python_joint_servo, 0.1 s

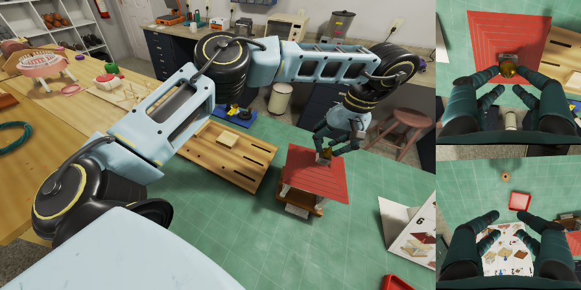R joints 146 79 -121 112 -71 109 114, 379 -369 320, 0 0 -100, -17 99 0, 26, tips 19 -22 131, 19 21 131, -19 22 131, -19 -21 131. L joints 108 10 -106 62 -68 88 162, 556 45 236, 0 0 -100, -40 92 0, 24, tips 19 20 131, 19 -21 131, -19 -14 131, -19 15 131. Torso joints 750. Base. Camera 112 53 589, 49 46 -74, 68 -73 0
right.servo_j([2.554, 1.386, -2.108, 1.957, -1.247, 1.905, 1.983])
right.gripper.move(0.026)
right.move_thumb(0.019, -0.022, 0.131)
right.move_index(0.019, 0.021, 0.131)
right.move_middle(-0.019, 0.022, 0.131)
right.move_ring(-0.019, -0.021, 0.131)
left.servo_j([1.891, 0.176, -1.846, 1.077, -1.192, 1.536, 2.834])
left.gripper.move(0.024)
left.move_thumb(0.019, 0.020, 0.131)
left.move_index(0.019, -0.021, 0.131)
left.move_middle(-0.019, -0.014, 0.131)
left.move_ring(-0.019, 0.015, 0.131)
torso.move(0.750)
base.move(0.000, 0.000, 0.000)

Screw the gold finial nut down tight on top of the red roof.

right.move_middle(-0.019, 0.021, 0.131)
left.servo_j([1.881, 0.165, -1.833, 1.062, -1.204, 1.545, 2.678])
left.gripper.move(0.005)
left.move_thumb(0.019, 0.005, 0.126)
left.move_index(0.019, 0.002, 0.122)
left.move_middle(-0.019, 0.004, 0.122)
left.move_ring(-0.019, -0.003, 0.122)
